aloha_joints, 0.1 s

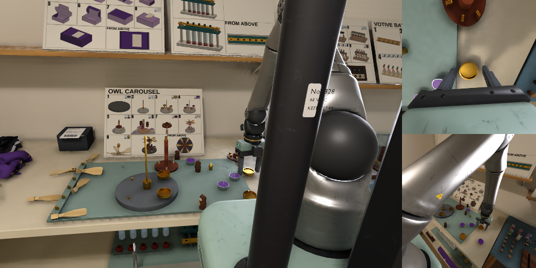R joints 11 47 6 112 -12 22 -5, 504 -46 821, -1 0 -100, 17 -99 0, 64. Torso joints 581. Camera -304 291 1295, 92 -17 -36, -16 -99 4
[0.189, 0.812, 0.109, 1.961, -0.205, 0.384, -0.095, 0.58, 0.581]

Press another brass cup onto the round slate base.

[0.188, 0.812, 0.109, 1.961, -0.206, 0.382, -0.094, 0.58, 0.581]
